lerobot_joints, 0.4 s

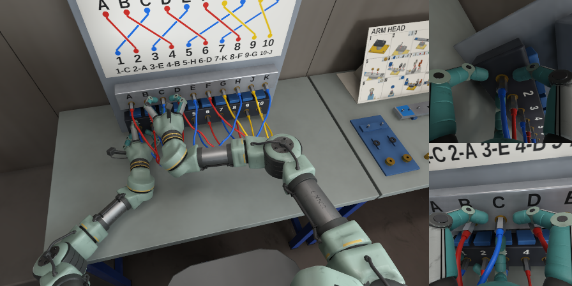R joints 81 1 -99 79 19 -92 -107, 722 76 1046, 100 4 -4, 1 -82 -58, 42, tips 0 -29 133, 25 14 132, -25 15 133. L joints 49 32 -69 88 -18 -56 -67, 727 178 918, 100 -4 -6, 7 9 99, 42, tips 0 29 132, 25 -14 133, -25 -15 132. Torso joints 354. Base. Camera 94 76 1698, 55 -16 -82, -23 -97 3
{"right_j1.pos": 80.8, "right_j2.pos": 1.4, "right_j3.pos": -99.2, "right_j4.pos": 79.2, "right_j5.pos": 19.4, "right_j6.pos": -91.8, "right_j7.pos": -106.7, "right_grip.pos": 30, "right_thumb_x.pos": 0.0, "right_thumb_y.pos": -28.9, "right_thumb_z.pos": 132.5, "right_index_x.pos": 25.1, "right_index_y.pos": 14.5, "right_index_z.pos": 132.4, "right_middle_x.pos": -25.3, "right_middle_y.pos": 14.8, "right_middle_z.pos": 132.8, "left_j1.pos": 49.4, "left_j2.pos": 31.9, "left_j3.pos": -69.4, "left_j4.pos": 87.8, "left_j5.pos": -17.8, "left_j6.pos": -56.3, "left_j7.pos": -67.0, "left_grip.pos": 30, "left_thumb_x.pos": 0.0, "left_thumb_y.pos": 29.0, "left_thumb_z.pos": 132.4, "left_index_x.pos": 25.4, "left_index_y.pos": -14.1, "left_index_z.pos": 132.5, "left_middle_x.pos": -25.1, "left_middle_y.pos": -14.9, "left_middle_z.pos": 132.2, "t1.pos": 353.5, "forward.pos": 0.0, "left.pos": 0.0, "turn_left.pos": 0.0}

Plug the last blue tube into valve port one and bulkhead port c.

{"right_j1.pos": 79.8, "right_j2.pos": 6.7, "right_j3.pos": -93.2, "right_j4.pos": 96.7, "right_j5.pos": 26.6, "right_j6.pos": -106.8, "right_j7.pos": -107.6, "right_grip.pos": 30, "right_thumb_x.pos": 0.0, "right_thumb_y.pos": -28.6, "right_thumb_z.pos": 132.8, "right_index_x.pos": 25.1, "right_index_y.pos": 14.6, "right_index_z.pos": 132.4, "right_middle_x.pos": -25.4, "right_middle_y.pos": 14.7, "right_middle_z.pos": 132.9, "left_j1.pos": 45.1, "left_j2.pos": 41.4, "left_j3.pos": -69.3, "left_j4.pos": 103.8, "left_j5.pos": -12.7, "left_j6.pos": -63.9, "left_j7.pos": -67.3, "left_grip.pos": 30, "left_thumb_x.pos": 0.0, "left_thumb_y.pos": 28.5, "left_thumb_z.pos": 132.8, "left_index_x.pos": 25.4, "left_index_y.pos": -14.2, "left_index_z.pos": 132.5, "left_middle_x.pos": -25.0, "left_middle_y.pos": -14.9, "left_middle_z.pos": 132.3, "t1.pos": 352.8, "forward.pos": 0.0, "left.pos": 0.0, "turn_left.pos": 0.0}
